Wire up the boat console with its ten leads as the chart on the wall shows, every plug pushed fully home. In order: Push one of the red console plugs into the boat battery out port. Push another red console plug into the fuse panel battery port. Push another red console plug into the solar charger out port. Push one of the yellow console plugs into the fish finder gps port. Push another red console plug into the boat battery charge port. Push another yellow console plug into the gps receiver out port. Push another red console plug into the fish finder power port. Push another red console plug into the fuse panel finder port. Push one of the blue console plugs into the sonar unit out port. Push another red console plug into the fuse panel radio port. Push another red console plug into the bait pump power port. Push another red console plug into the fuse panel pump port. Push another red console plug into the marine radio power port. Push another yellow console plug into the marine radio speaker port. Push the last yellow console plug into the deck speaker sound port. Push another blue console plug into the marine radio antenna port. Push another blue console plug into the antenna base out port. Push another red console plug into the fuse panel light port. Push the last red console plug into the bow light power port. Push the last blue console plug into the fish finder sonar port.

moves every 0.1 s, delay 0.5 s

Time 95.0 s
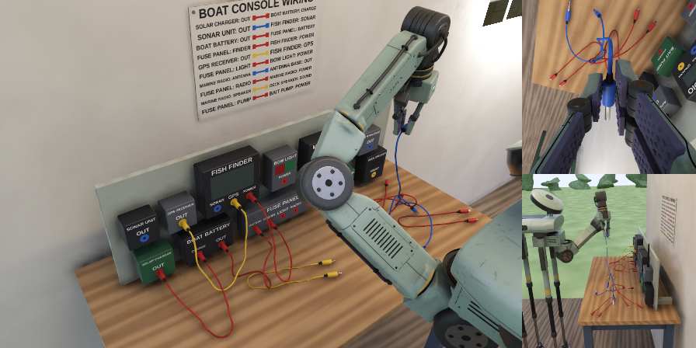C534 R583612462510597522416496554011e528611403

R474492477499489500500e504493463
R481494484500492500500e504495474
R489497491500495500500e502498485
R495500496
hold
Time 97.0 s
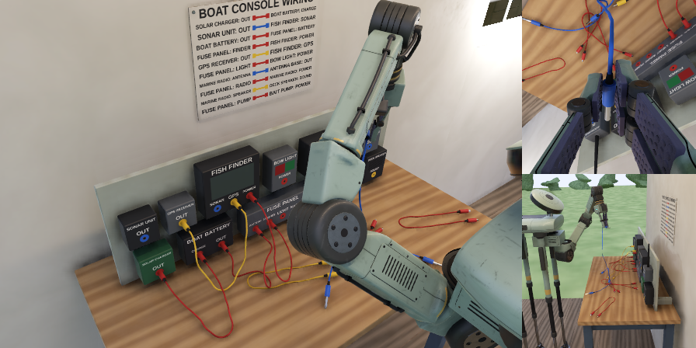C534 R556604440503597525402498519011e523606366

R455488471512485500500e498519465
R454498470506485501500e501516468
R455505470502485501500e503513471
R455508469500485500500e507510469
R454512469499486500500e512507465
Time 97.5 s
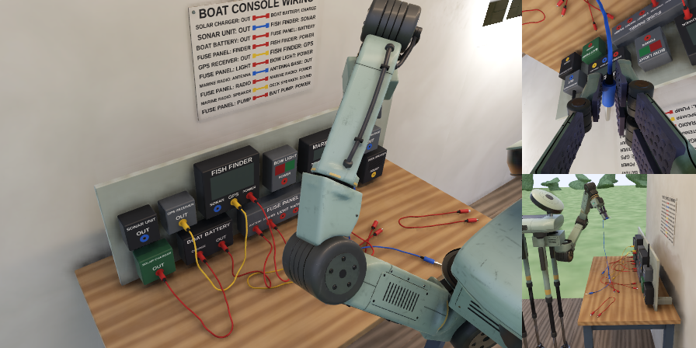C534 R544591432500584554400498502011e521611354

R456515471498487500500e517504464
R458521474496488499500e516505470
R459528477495490498500e515505474
R462536481494492497500e513506478
R466541484493493497500e505510486
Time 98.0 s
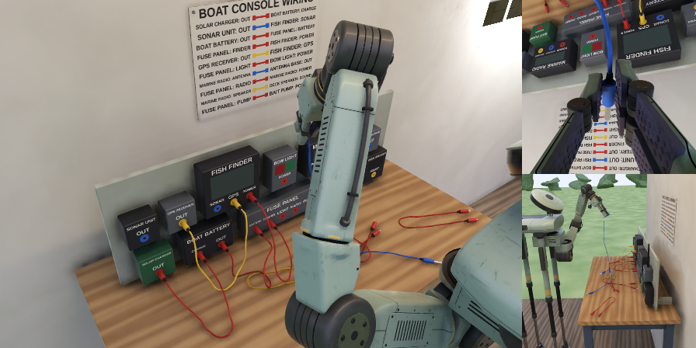C534 R516592414482579559404499472011e523621331

R470544487491495496500e497515493
R470546489491496495500e496513496
R471545489491496496500e504504493
R472545488491495496500e503503494
R471545489492495495500e497508499
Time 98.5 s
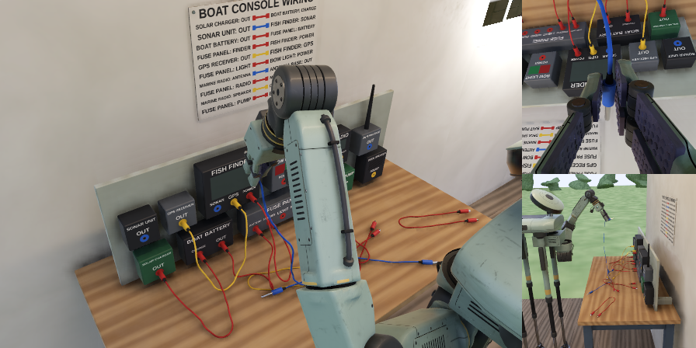C534 R496606403476584548410500456011e529623319

R469546491492496495500e491512504
R467543496493497496500e488511509
R466541502494497497500e486510513
R464537510496497498500
R461534517498498499500
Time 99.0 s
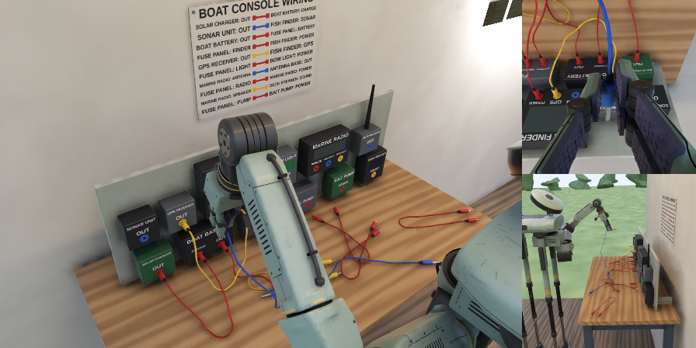C534 R478634396481593530415500448011e528630316

R460530524
R462526528500499501500e481507532
R467520528e485503531
R472514526501499502500
R480508521
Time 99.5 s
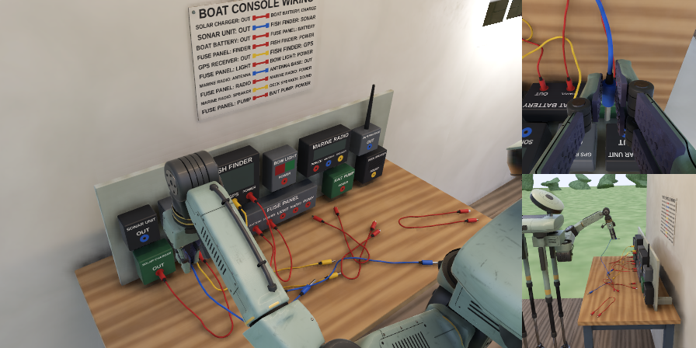C534 R458656399487597520417501444011e519637325

R487503517
R494500510
hold
R500499501
hold
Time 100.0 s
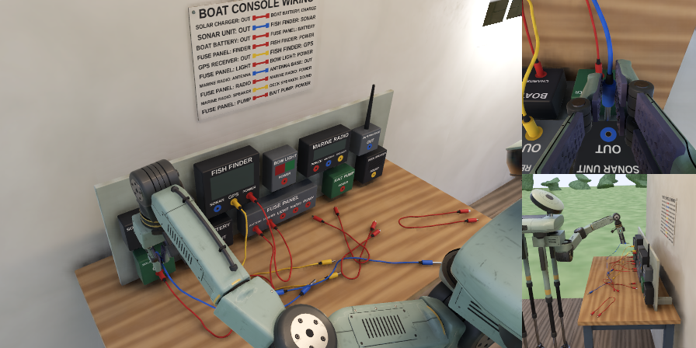C534 R442667412486597520418500443011e511640342

hold
hold
hold
hold
R498499503500499500500
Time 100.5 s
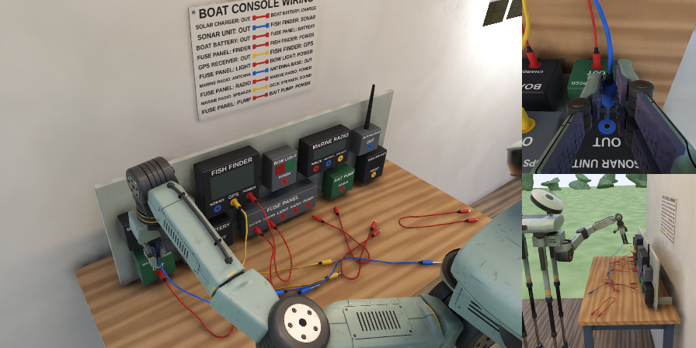C534 R440667415485597521418500443011e510640344

R497499505500498500500
R496500506
R496500506
R496500506
R496500506
R496500507
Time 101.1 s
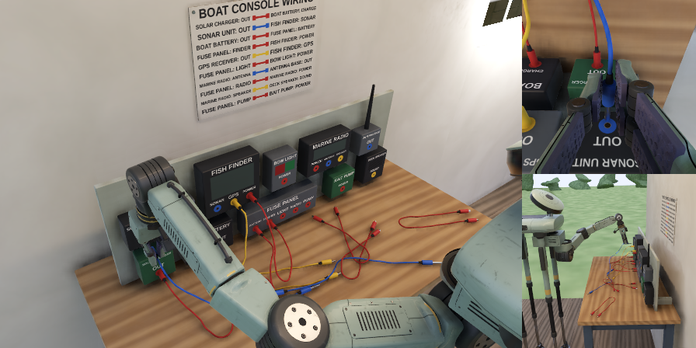C534 R440667416485597521418500442011e510640346

R495500508
R495500507
R494500508
R494500508
R494500509
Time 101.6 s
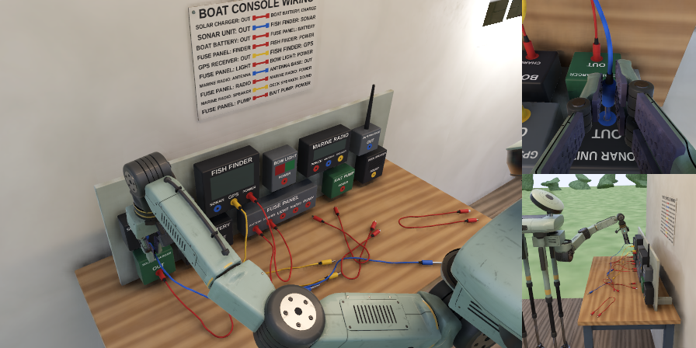C534 R437667419485597520419500442011e509640350

R493500511
R492500512
R494500509
hold
R499500501e500497495
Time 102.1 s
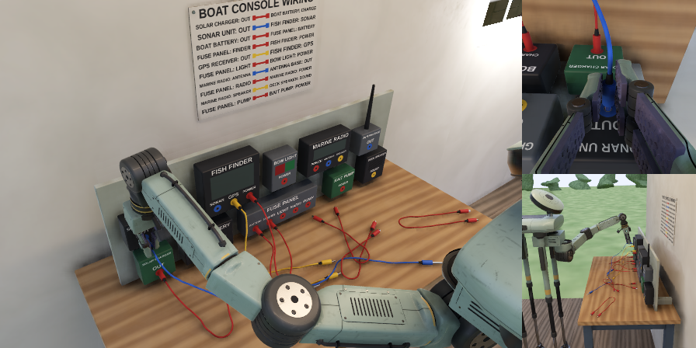C534 R436667422486597520419500442011e508639356

R501500498
hold
R501499498500500500500
hold
hold
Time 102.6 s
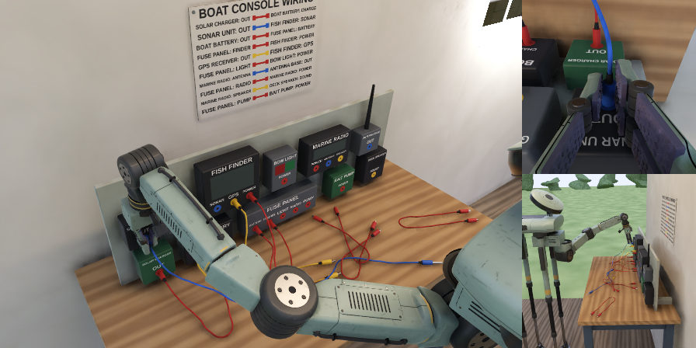C534 R434667424486597519419500442011e508639358

R501499498500500499511
hold
hold
hold
hold
hold
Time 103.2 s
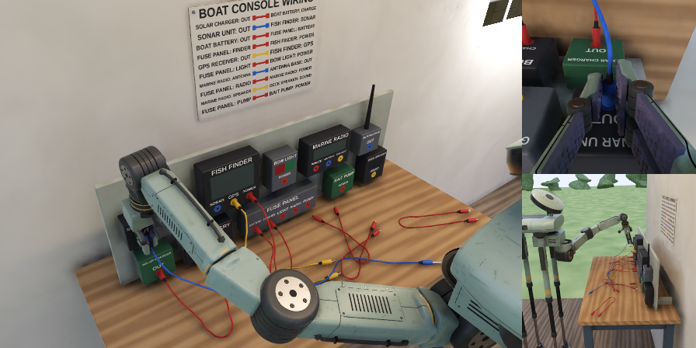C534 R434667424485597520419500442011e508639356

R503497497
R507492491
R512484482
R516476476
R524472471499499500500e513486469
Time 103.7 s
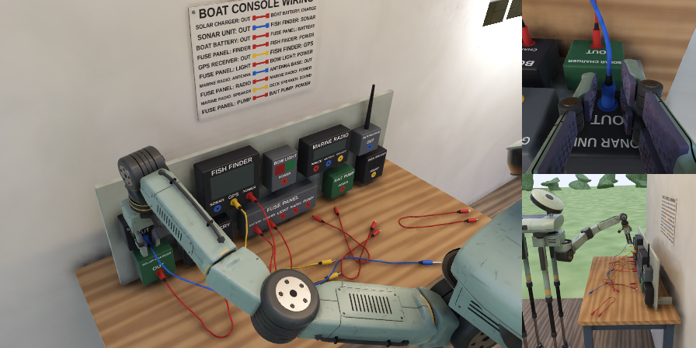C534 R434667423486597520419501442023e508639356

R533475468499498500500e517487461
R540485482499498500500e516494464
R546497509499498500500e510497479
R548507532499498499500e503498495
R547511541499497499500e498498506
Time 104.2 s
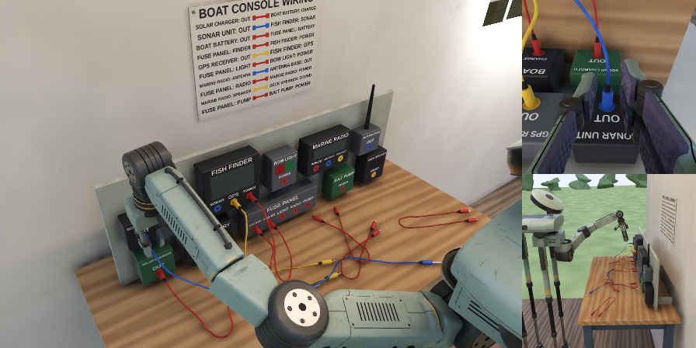C534 R442657413485597520419500441023e512635345

R546509542499497499500e496495513
R546507542499498500500e496492517
R545504542499498500500e495490522
R545502542499497499500e495489526
R547501544499497499500e496487531
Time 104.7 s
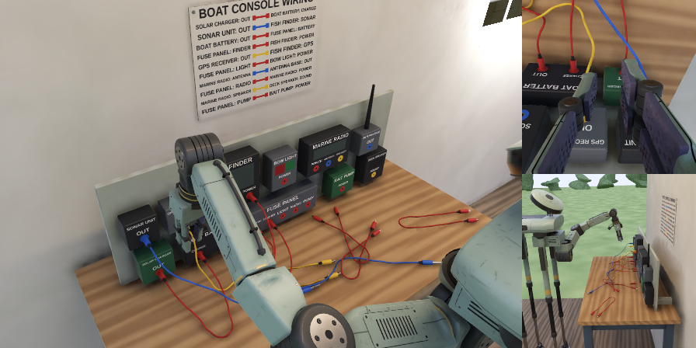C534 R466656419483597517422497437023e516632335

R547501544499497500500e497486534
R544501541e499486536
R546501542500498500500e497493542
R544503541499497500500e494503546
R545506542499497500500e498500549
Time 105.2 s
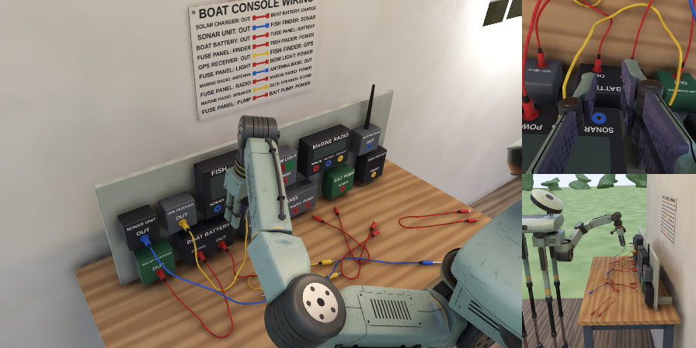C534 R489658439482597514426496433023e514628344

R543513540499497500500e503497545
R543520540500498500500e505498545
R539528537500498500500e505502542
R535535533500498500500e500520543
R531542530500498500500e498530542
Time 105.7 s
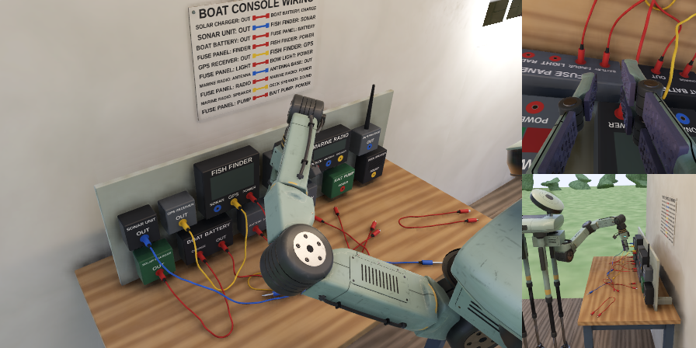C534 R516659464480597511430493429023e513623371

R527547527e501526536
R524545524500499500500e504519530
R520539519500499500500e505516526
R516531515500499500500e505514521
R511522511e504510514
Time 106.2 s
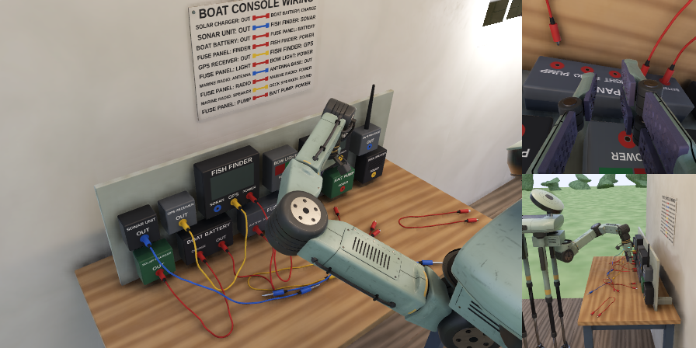C534 R537676484479597508433492426023e515629396

R506513507
R502505502
hold
R500500500
hold
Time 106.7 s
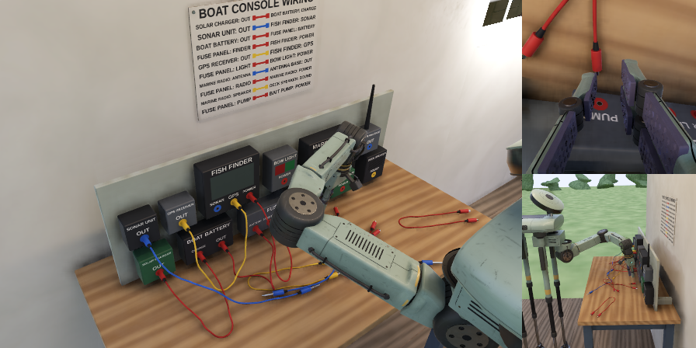C534 R547695493479597507434491425023e517636408

R500503500
R500507500500499500500
R501512500
R501517500500499500500
R501519500
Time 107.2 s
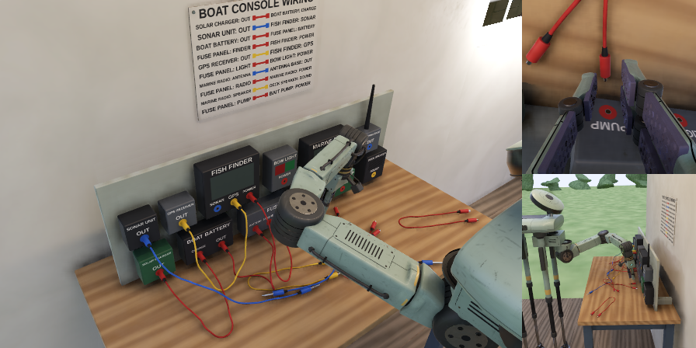C534 R548697494479597507434491425023e518638410

R500517500
R500514500
R500511499e500502501
R500506500
R500502500
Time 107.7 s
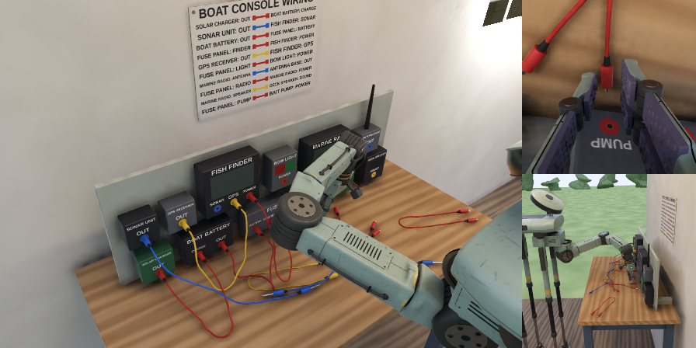C534 R549704494479597507436491424023e517642411

hold
hold
R500502500500500500490
R500502500500500500490
R500502500499500500490
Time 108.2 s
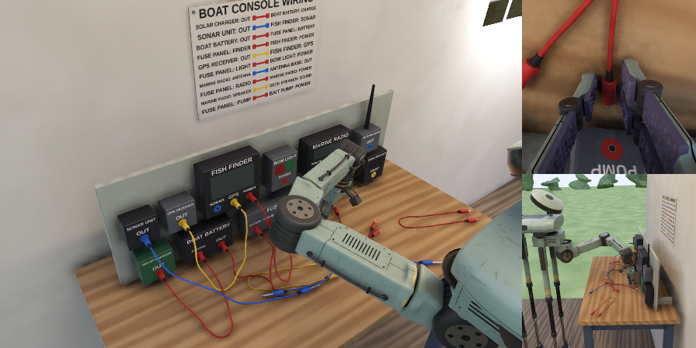C534 R549708494479597507436492424022e517643412

R501502501500500500482
hold
hold
hold
hold
hold
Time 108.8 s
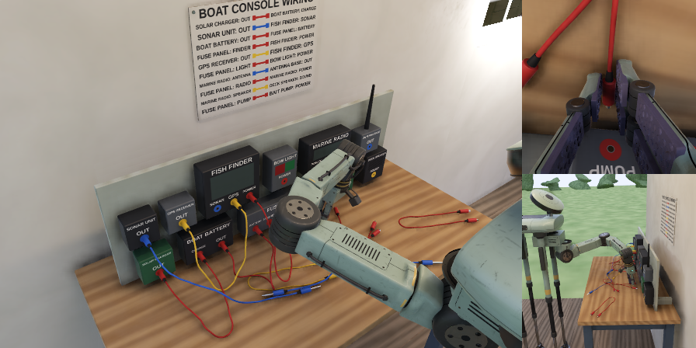C534 R548708494478597507436491424013e517643412

hold
R500498500
R499492499
R495484495500501499500
R492479489501504499500
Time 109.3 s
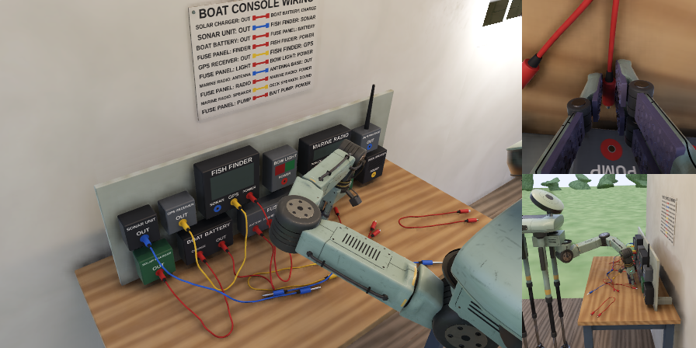C534 R548708494478597507436491424011e517643412

R488481481502509498500
R483486472503514497500e483497455
R480493473504515496500e484502453
R479497485503512497500
R482501498501508498500
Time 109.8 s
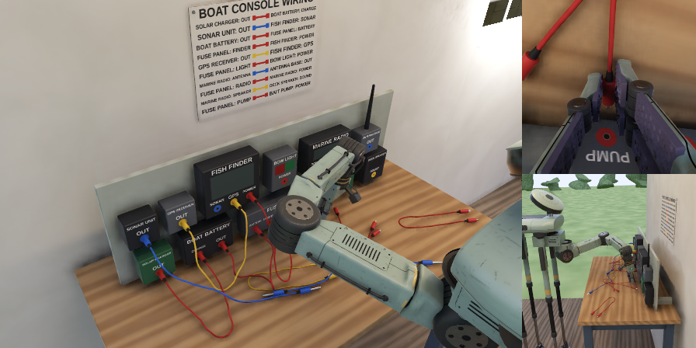C534 R547703492479597509433492426011e515641408

R488502507
R493501508
hold
hold
hold
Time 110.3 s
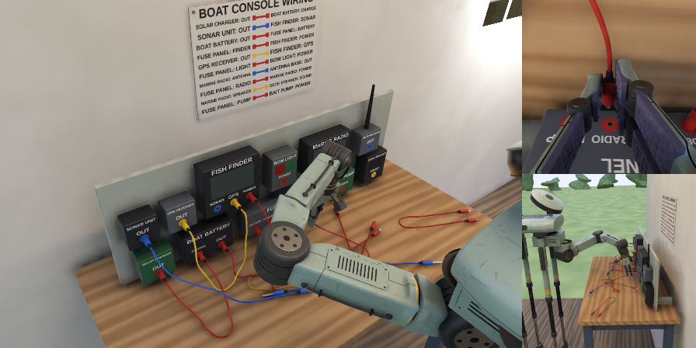C534 R537699482488598518418500442011e508643389

hold
R497500505
R495501509500499500500
R495501509
R496500506
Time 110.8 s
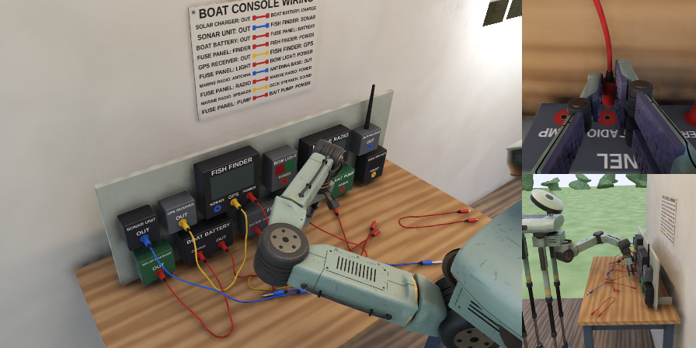C534 R535699484488598518418500443011e508644390

R497500505
R497500505
R496500505
R496500506
R495500507
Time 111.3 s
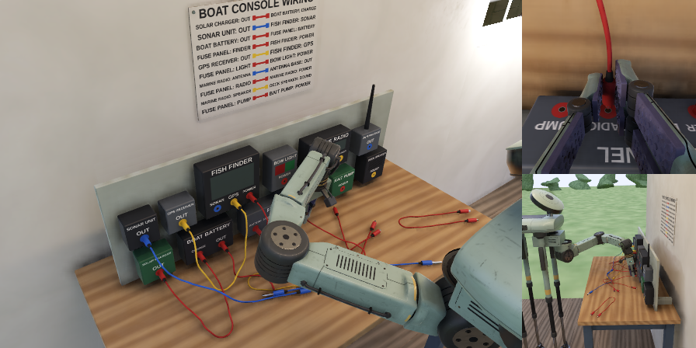C534 R533699488488598517419500442011e509644393

R495500508
R495501507
hold
R499501501
R501500498e500496497
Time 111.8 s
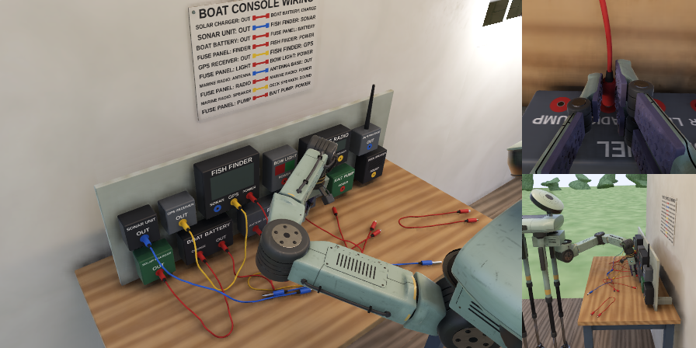C534 R532699489488598516419500442011e509645394

R501500498
R501500498
hold
hold
R501500498499500499511
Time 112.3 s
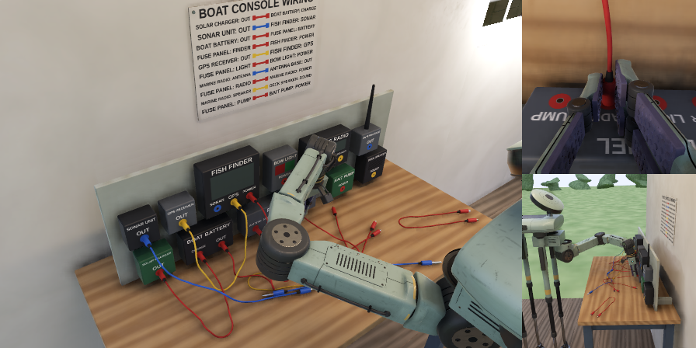C534 R531699490487598517419500442011e509644394

hold
hold
hold
hold
hold
R503498496
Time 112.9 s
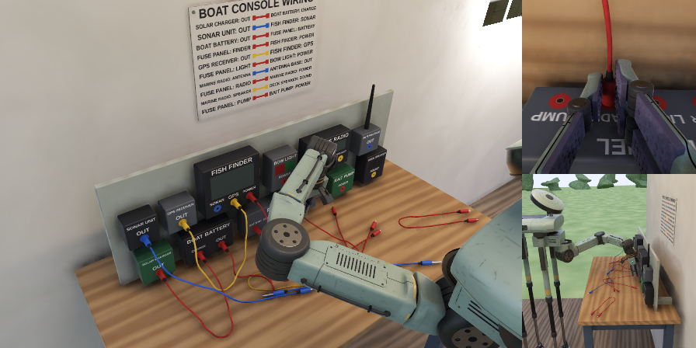C534 R531699490488598518418500442012e509644394

R508495489
R512488483
R514477479
R518470475500502500500e500482481
R524468469500505501500e501480479
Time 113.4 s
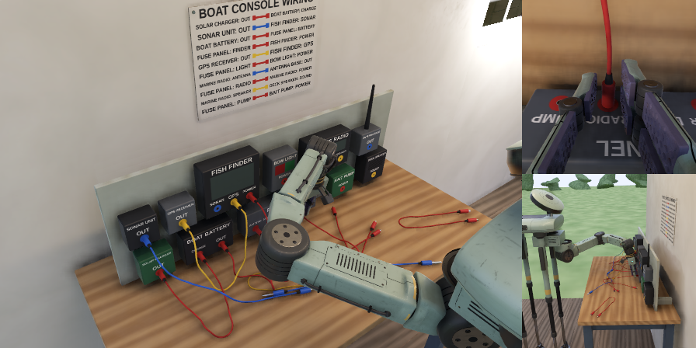C534 R532699489488598517418500442022e509644393

R533476475499514501500e502487489
R545488489498527501500e503496508
R553499505498536502500e504503526
R555504516498540503500e507505538
R554507520499540503500e510507542
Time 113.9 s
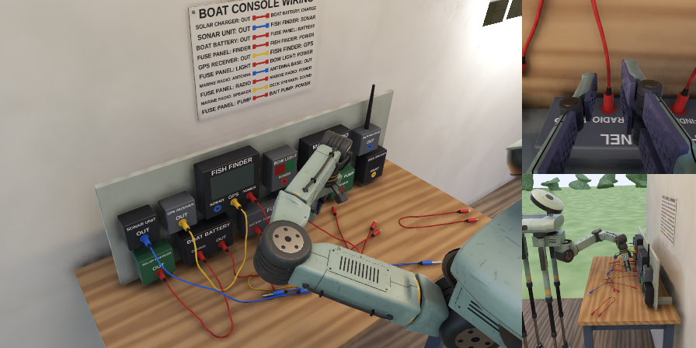C534 R541687476488598518417500445022e509637384

R553510520500540502500e511511541
R545515518500535502500e510515536
R534522514501527502500e509515528
R525524510501519501500e506513519
R514519506501511500500
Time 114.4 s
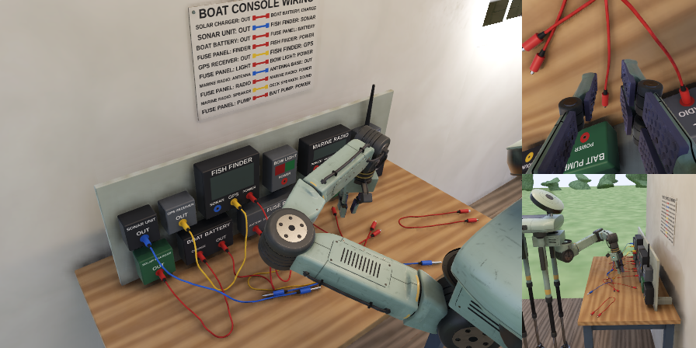C534 R569685478496598521400494506022e512638398

R507512503500506500500
hold
hold
R500500500
hold
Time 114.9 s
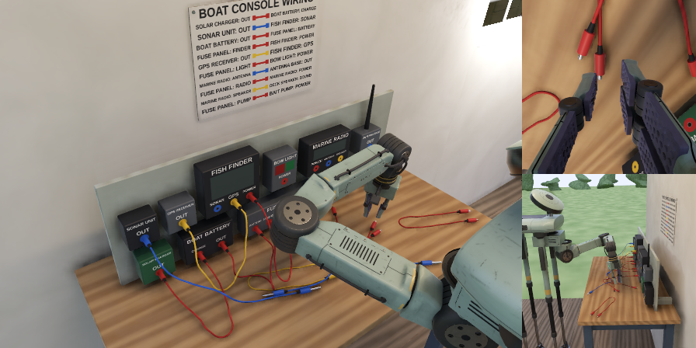C534 R585695485502598522413491548022e517643411

R501501503502500499500
R502502507504500498500
R502506508504500497500
R501513505
R501518503
R501519501
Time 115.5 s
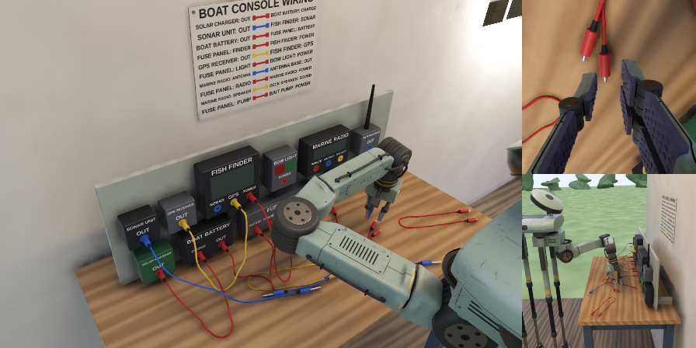C534 R587697486503597522415491551022e517646413

R500516500
R500512500
R498508498
R496504493e496498492
R495501491
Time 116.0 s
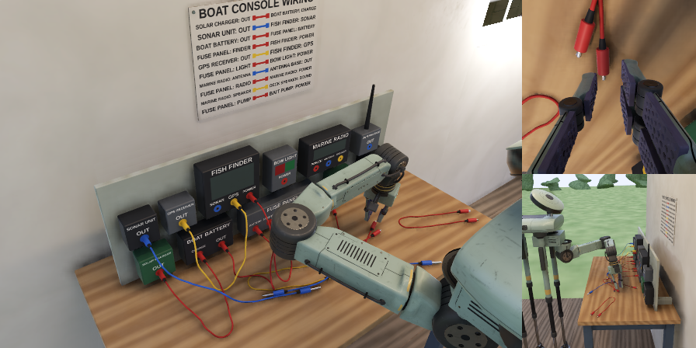C534 R587702488506596526415492551022e516650413

R495501491
R496502494
hold
hold
R499502499500499500500
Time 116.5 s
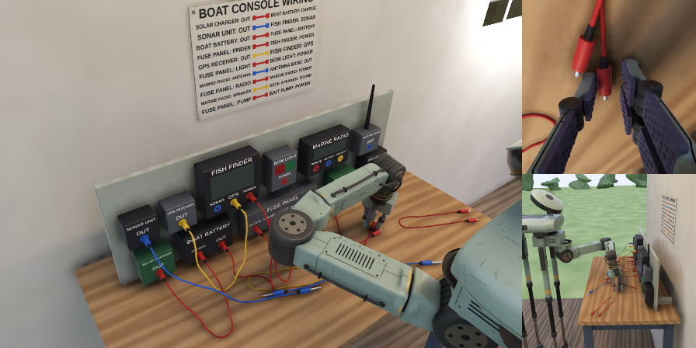C534 R586708487506596526414491551022e515652410

hold
hold
hold
R499502498500501499500
R499502497
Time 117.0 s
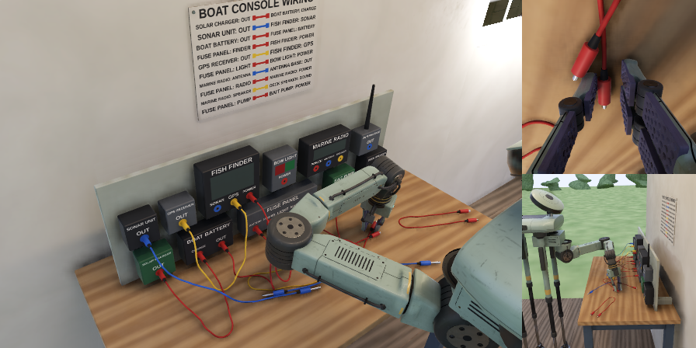C534 R585708485506596527415491551022e514653409

R499502497500501500500
R499502498500500500477
hold
hold
hold
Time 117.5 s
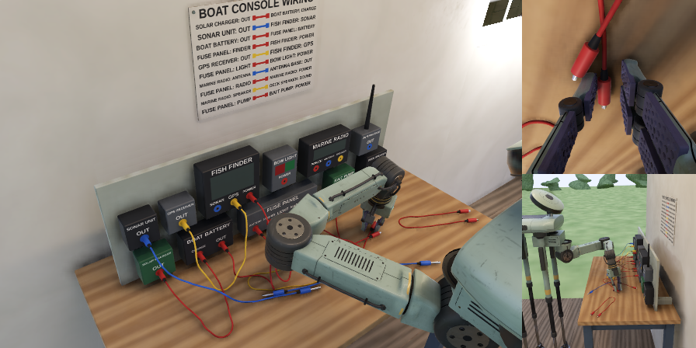C534 R585708485507596528415491552022e513653407

hold
hold
hold
hold
R502501500
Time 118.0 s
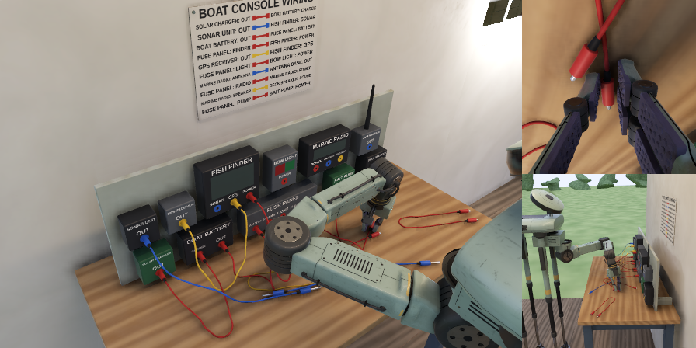C534 R585708484507595529415491552012e513653407

R504496504
R504490510
R501482515499493500500
R498479517499485499500
R495485519498475499500e512483517
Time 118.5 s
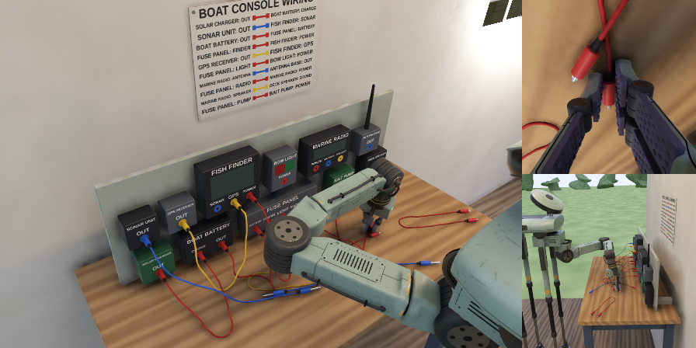C534 R585708484507596528415491552011e513653407

R494492521497466499500e515483521
R494495521497461498500e517487523
R494497520497461497500e516489520
R493497521498461497500
R492498521499464497500
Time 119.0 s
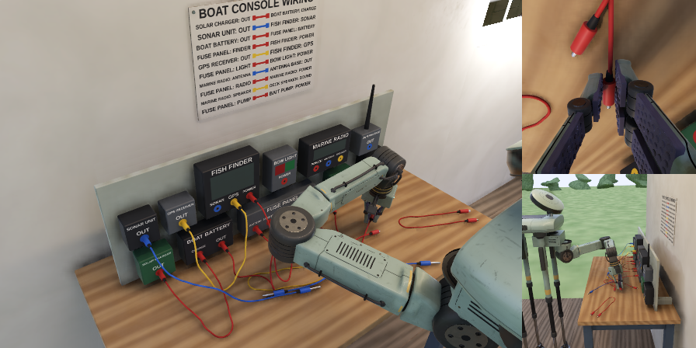C534 R585701491504596527408493538011e517648414

R491499522499471498500
R490500522500478498500
R490501519500487499500
R491502514e504499504
R495502507
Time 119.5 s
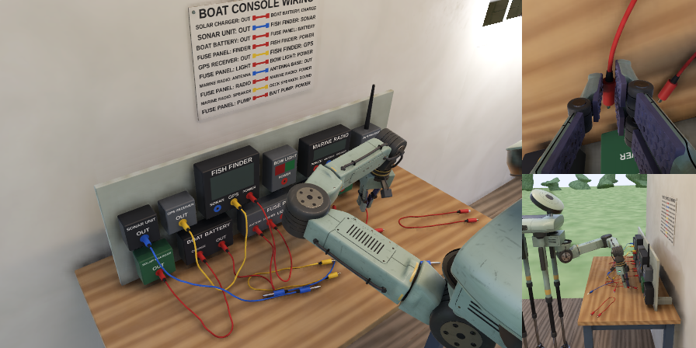C534 R582698502492598519405498468011e526643425

R498500502
hold
hold
hold
hold
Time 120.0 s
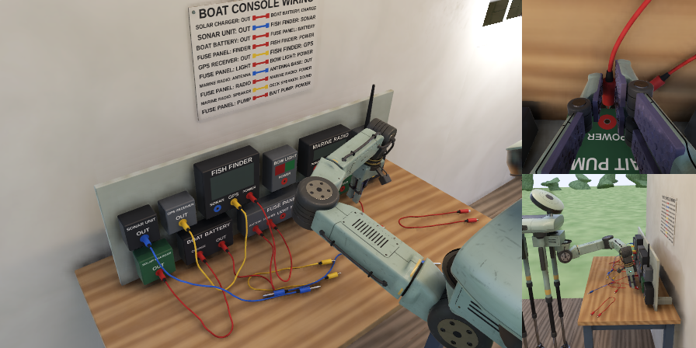C534 R577699512489598515418500443011e530643430

R497500505501500501500
R494501510502499501500
R494501510
R496500507
R497500505
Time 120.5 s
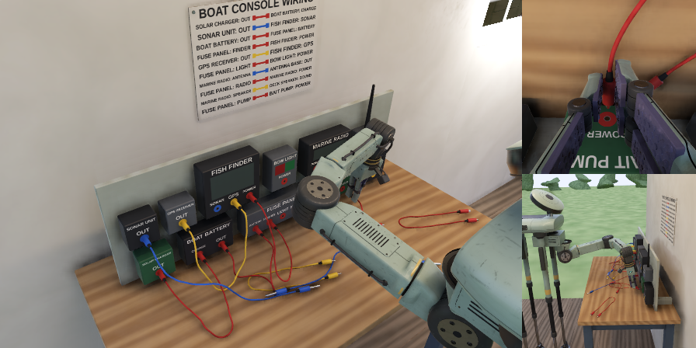C534 R576699512489598516418500443011e530643430

R497500505
R496500506
R496500507
R495500508
R494501508502500501500
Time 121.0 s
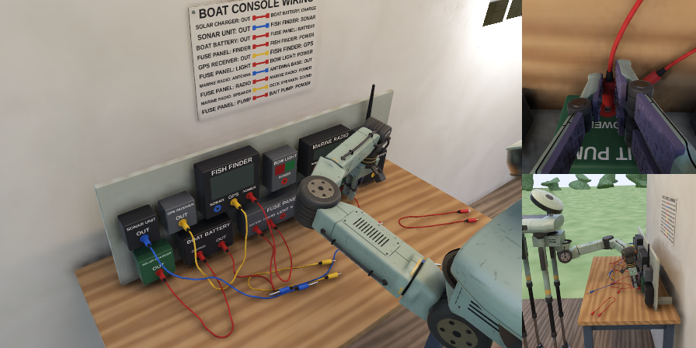C534 R574699516488598517418500442011e531644431

R495501507
R497501505
R499501502
R500501500
R501501499
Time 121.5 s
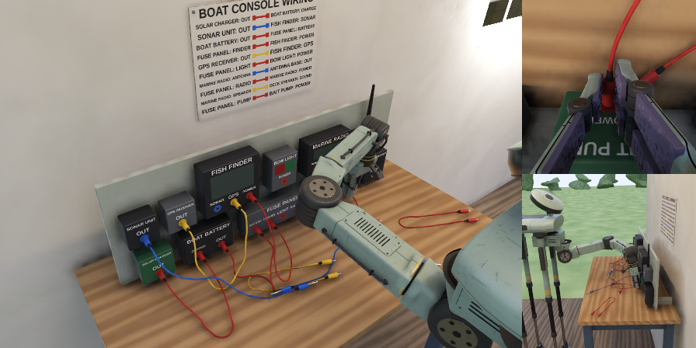C534 R573699518488598516419500442011e532644432

hold
hold
hold
R501500499
hold
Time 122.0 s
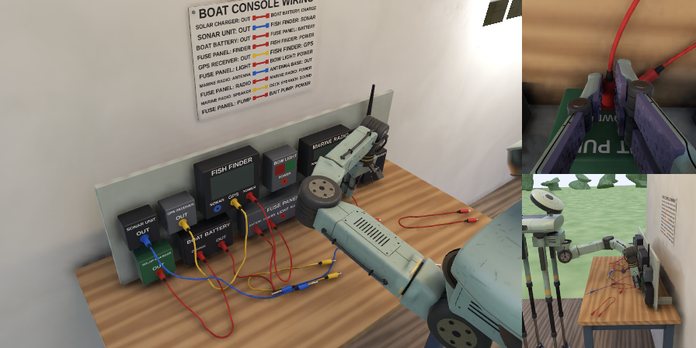C534 R573699518488598517419500442011e531644431

hold
R501500498500500500512
hold
R501500499
hold
R503499496
R508496489e498494496
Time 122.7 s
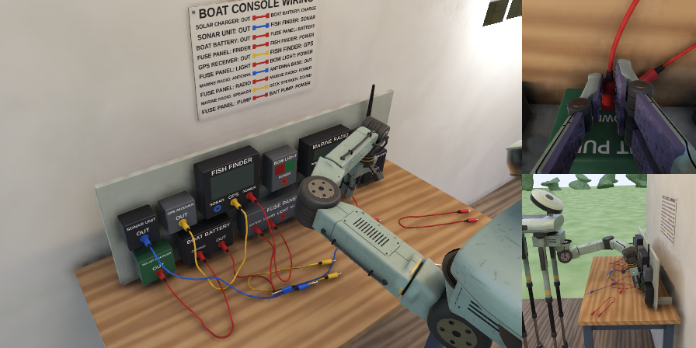C534 R573699517487598518419500442013e531644431

R512488483e497488493
R514477479
R516469476499504500500
R520465471499511500500
R518472472499522500500e493489487
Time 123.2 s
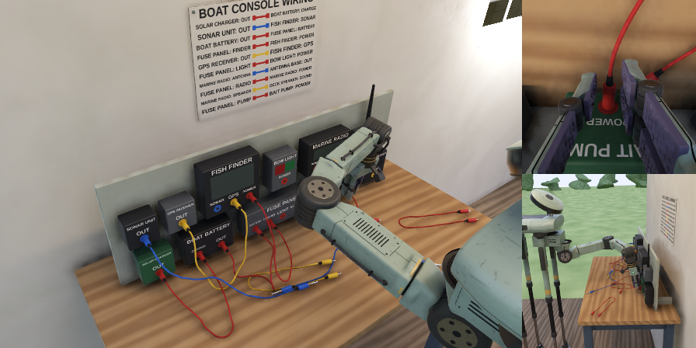C534 R575698515487598518419500442023e531643430

R513485478499533501500e490498487
R507498486499539502500e489509490
R504503491499542502500e489515492
R501504493499543502500e489514491
R500504495499542501500
